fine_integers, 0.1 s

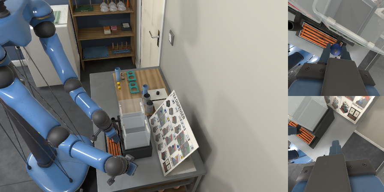R 684 -333 199, 24 52 -82, 91 -42 0, 0. L 556 -164 162, 25 20 -95, 62 -78 0, 34. Base. Camera 785 -861 1194, -8 71 -70, 99 14 3
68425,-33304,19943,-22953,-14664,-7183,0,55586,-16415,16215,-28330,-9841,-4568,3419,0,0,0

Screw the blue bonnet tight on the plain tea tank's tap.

68428,-33286,19945,-22958,-14666,-7183,11,55575,-16342,16184,-29924,-5495,-4829,2919,4,-7,-4
